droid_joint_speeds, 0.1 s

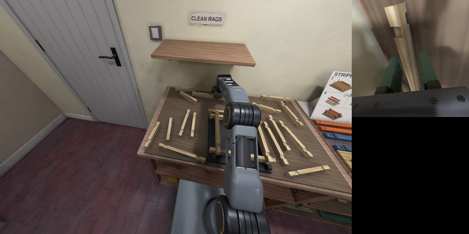R joints -3 54 52 -5 47 -81, 754 26 870, 47 -4 -88, -88 5 -47, 32. Torso joints 372. Base. Camera 17 182 1398, 66 13 -74, 20 -98 0

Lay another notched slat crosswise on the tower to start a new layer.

[-0.08, 0.18, -0.32, -0.11, 0.04, 0.13, 0.66, 0.000, 0.000, 0.000, 0.00]
